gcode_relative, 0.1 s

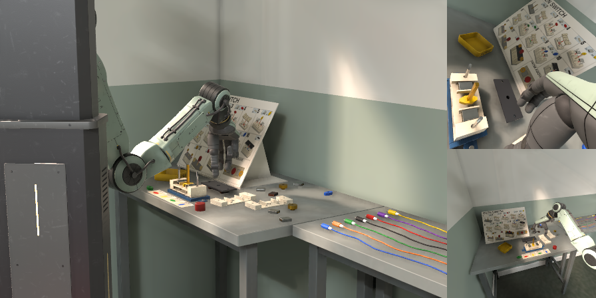R 499 -327 93, 0 0 -100, 98 -18 0, 72, tips 20 10 149, 31 102 150, 8 100 150, -14 49 79. Base. Camera -1562 -491 545, 98 7 -19, 7 -100 0

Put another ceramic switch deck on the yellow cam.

G91 G1 X0.4 Y-9.0 Z-1.2 A0.0 B0.2 C6.0 S67.0
